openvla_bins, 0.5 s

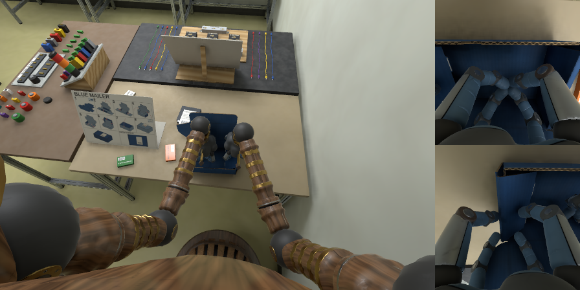R 94 26 1060, -2 26 97, -67 -72 18, 51, tips 0 -36 179, 45 -2 181, 0 35 179, -35 0 179. L -63 60 1098, 3 50 87, -75 59 -31, 4, tips 0 15 165, 9 2 162, 0 -9 161, -9 2 162. Base. Camera 1019, 0 -50 -87

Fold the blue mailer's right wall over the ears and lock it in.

141 129 107 89 89 145 38 128 135 126 113 130 123 128 119 124 138 128 124 143 127 123 126 161 108 51 128 145 141 152 128 147 128 104 147 104 128 147 128 128 128
